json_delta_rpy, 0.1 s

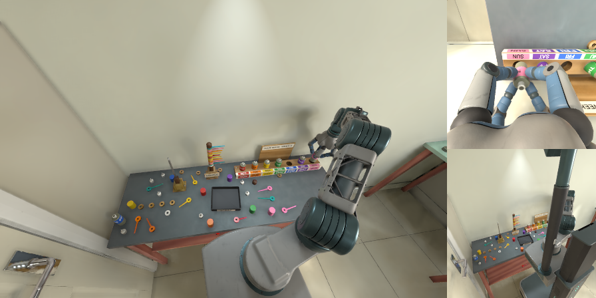R 466 -506 119, 7 0 -100, 77 64 6, 27, tips 0 -23 157, 23 0 157, 0 23 157, -23 0 157. Base. Camera 18 144 789, 66 -16 -73, -23 -97 0

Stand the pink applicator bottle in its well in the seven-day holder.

{"arm": {"position": {"x": 1.2, "y": -1.8, "z": -3.1}, "grip": 0.08}}
